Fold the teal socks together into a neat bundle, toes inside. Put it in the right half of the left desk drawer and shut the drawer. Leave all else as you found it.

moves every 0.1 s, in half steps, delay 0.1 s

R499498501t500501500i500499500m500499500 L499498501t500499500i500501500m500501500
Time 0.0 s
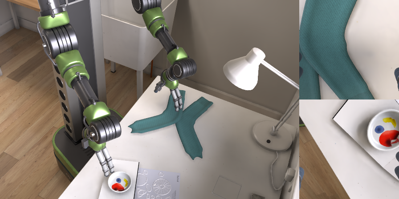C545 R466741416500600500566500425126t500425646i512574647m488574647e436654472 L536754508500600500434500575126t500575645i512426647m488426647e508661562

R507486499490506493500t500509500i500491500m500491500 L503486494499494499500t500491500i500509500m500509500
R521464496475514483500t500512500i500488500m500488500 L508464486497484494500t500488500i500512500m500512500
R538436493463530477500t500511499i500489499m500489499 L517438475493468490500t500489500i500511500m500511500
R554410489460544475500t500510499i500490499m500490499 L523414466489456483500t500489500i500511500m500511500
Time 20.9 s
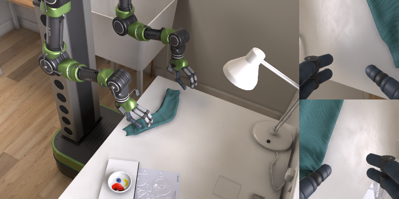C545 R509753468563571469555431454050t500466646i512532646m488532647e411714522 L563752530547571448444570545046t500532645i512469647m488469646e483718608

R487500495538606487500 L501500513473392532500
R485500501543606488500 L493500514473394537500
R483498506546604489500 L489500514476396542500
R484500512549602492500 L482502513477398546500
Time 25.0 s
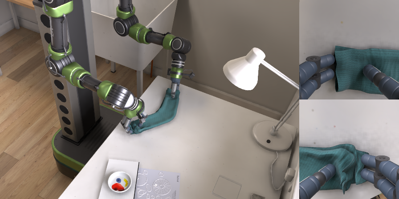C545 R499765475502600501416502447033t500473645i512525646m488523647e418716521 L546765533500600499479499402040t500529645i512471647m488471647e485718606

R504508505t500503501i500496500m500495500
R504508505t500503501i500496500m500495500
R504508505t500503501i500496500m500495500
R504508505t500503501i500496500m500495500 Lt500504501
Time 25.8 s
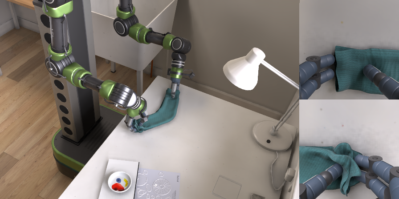C545 R502765476502600501415502447013t500483645i512516646m488511647e418716520 L546765533500600499479499402041t500529645i512471647m488471647e485718606

R504508505t500503501i500495500m500493499 Lt500504501
Rt500503501i500495500m500493499
R501508502t500498501i500495500
Ri500495500m500493499 Lt500504500
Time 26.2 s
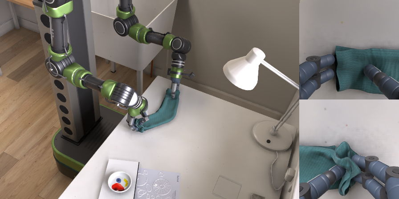C545 R503765477501600500415501447004t500488645i512511647m488507648e419716519 L546765533500600499479499402041t500530646i512471647m488471647e485718606

Ri500494500
R501504502i500494500
R513486509501498502500i500494500
R529468519501496502500i500493499 Lt500503501
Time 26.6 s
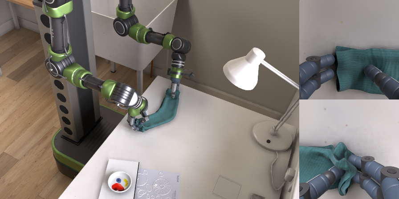C545 R503765477501600500415501447002t500487645i512507647m488504648e419716519 L546765533500600499479499402042t500531645i512471647m488471647e485718606

R547454529500494500500t500508497i500492496m500491496
R559454536500494500500t500517493i500488493m500485493
R567464544500494500500t500523488i500484490m500481489 Lt500503501
R571476548500494500500t500521489 Lt500502501
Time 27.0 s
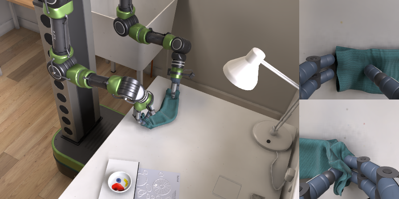C545 R509759481500600500417500444000t500487645i512502646m488501647e422717515 L546765533500600499479499402042t500530645i512471647m488471647e485718606

R572488550i500486492m500482490
R572498550499496498500
R566508546500496500500
R560516543502496499500
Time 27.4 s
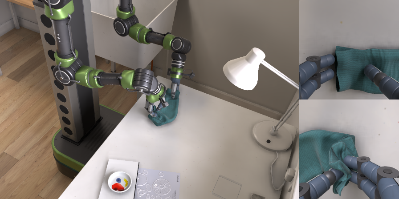C545 R522756489500600500419500442000t500487644i512501646m488501647e429718510 L546765533500600499479499402041t500530646i512471647m488471647e485718606

R550524536502496499500
R541530531
R525524521499498498500
hold
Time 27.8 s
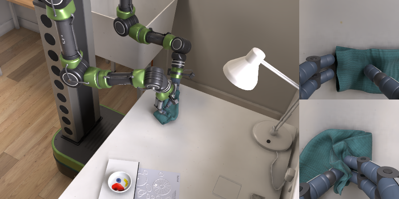C545 R532760496500600500420500440000t500487644i512501646m488501647e436718507 L546765533500600499479499402042t500530646i512471647m488471647e485718606

hold
Lt500502500
hold
Rt500520490 Lt500497500i500505500m500504500
R498498501t500512494i500495496m500492494 L497506499t500496500m500505500
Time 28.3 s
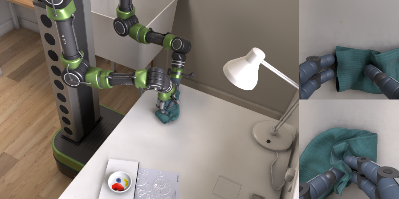C545 R534762497500600500420500440000t500487644i512501645m488501647e436718507 L546765533500600499479499402042t500530645i512471647m488471647e485718606

R498496501t500497499i500512500m500511499 L496506497t500496500i500506500m500505500
R498496501t500487501i500518501m500522500 L496506495t500496500i500506500m500505500
R498494501t500484502i500521501m500520500 L496506495t500496500i500506500m500505500
R498494501i500521501m500518501 L496506495t500496501i500506500m500505500
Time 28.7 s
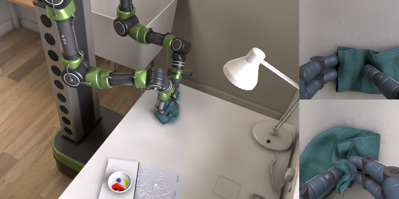C545 R533761497500600500420500440009t500484644i512510645m488510646e436718507 L546765532500600499479499402032t500526645i512477647m488477647e485718606

R498494501t500495501i500511501m500509501 L496506495t500497501i500506500m500505500
R500494500i500503500m500504500 L496506495t500496501i500506500m500505500
R500494500i500499500 L496506495t500496501i500506500m500505500
R500494500 L496506495t500496500i500506499m500505500
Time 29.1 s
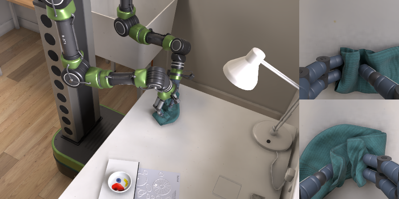C545 R533760497500600500420500439037t500473646i512528646m488526647e436718507 L546765530500600499479499402020t500521645i512484647m488483647e485718605

R498494501 L496506495t500496500i500506499m500505500
R498494501 L494506496t500496500i500506500m500505500
R501492502 L494506496t500496501m500505500
R505476506 L494506496t500497501i500505500m500505500
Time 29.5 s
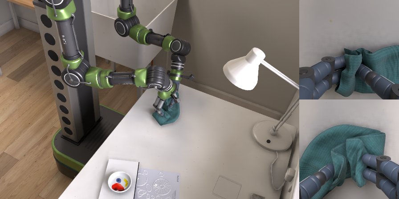C545 R533759497500600500420500439037t500473646i512526646m488526646e437718507 L545765529500600499479499402009t500516645i512491647m488488647e486718605

R511454510 L496506495t500497501i500506500m500506500
R511434510 Lt500496500i500507499m500506499
R504426503 L496506500t500496500i500507499m500507499
R480428476 L496508500t500501500i500503498m500507499
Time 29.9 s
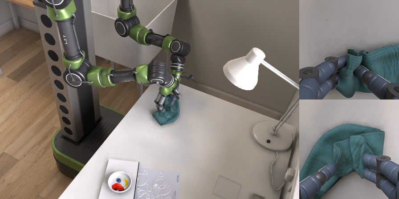C545 R535754498500600500420500440037t500473646i512526646m488526646e439718507 L545765528501600499479500402003t500512645i512493648m488492648e486718605

R457436447 Lt500499500i500505498m500503499
R438456421 Lt500491496i500511495m500509495
R428474408 Lt500483492i500518492m500515492
R423486402 Lt500478488i500522489m500519490
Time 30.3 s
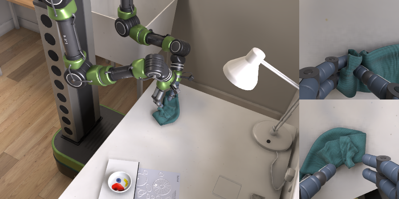C545 R530741491501600500420501440037t500473646i512526646m488526646e439718506 L545765528500600500479500402001t500512645i512494648m488493648e486718605

R422490400 Lt500478489
R422492400
R422492400
R422492400
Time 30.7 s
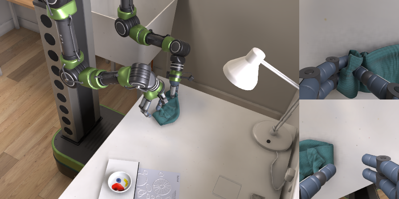C545 R518740476501600500420501440037t500473646i512526646m488526646e435718506 L545765528501600500479500402000t500511644i512495648m488494647e486718605

R425490401
R431492409
R439492423498502501500
R461496450
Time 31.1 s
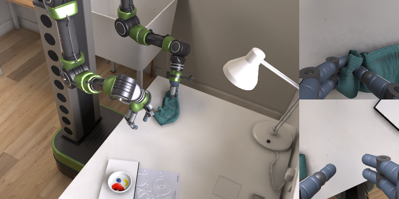C545 R503738456501600500420501440037t500473646i512526646m488526646e436718504 L545765527501600500479500402000t500511644i512495648m488494647e486718605

R480498476
hold
hold
hold
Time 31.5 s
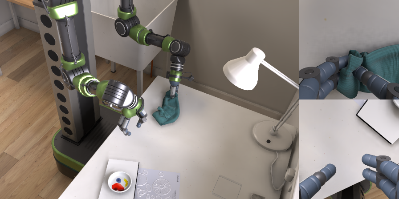C545 R498738450501600500420501440037t500473646i512526646m488526646e437718503 L545765527501600500479500402000t500511644i512495648m488494647e486718605

R504498494491492495500t500505499i500496500m500496500 L495482489500508500500
R508498483482484491500m500495500 L491460476500516500500
R513500472472474487500t500504500i500496500 L487440458500524500500
R519502465464468484500t500503500i500498500 L483438446500526500500
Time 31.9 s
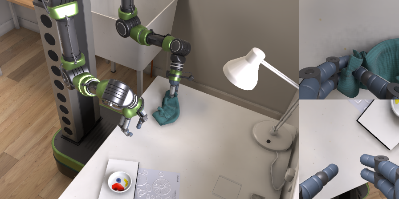C545 R499737448504600494423499436029t500477645i512523646m488523646e437718503 L544762525501600500474500404000t500511644i512495648m488495647e488718603

R522502457453458480500t500509497i500494498m500494498 L478446435500524500500
R525502450443450478500t500502500i500499500m500498500 L472458427500524500500
R529502444435440480500t500498501m500501501 L468470422500522500500
R534504442429432480500 L465478421498522501500
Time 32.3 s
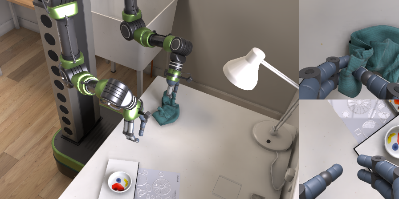C545 R503738439521593469442486420021t500481644i512520646m488519646e435718505 L540753513501600500459500409000t500510644i512495648m488495647e494717596

R537504443423426483500 L462490423499522503500
R535502448423422487500 L460500424499522503500
R534500455421418493500 L461512430500520500500
R532498461423418496500 L463520440500518500500
